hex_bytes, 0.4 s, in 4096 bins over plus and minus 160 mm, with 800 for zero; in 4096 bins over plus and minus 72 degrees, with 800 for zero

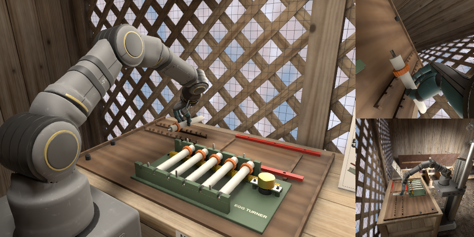R 14 354 943, 25 93 27, -70 -2 71, 17, tips 13 24 104, 18 53 105, 3 54 105. Base. Camera 1300, -1 34 94, 100 4 0

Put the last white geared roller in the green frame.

A8066565B8D57DBAF1F83800800800800800800800800800800800800
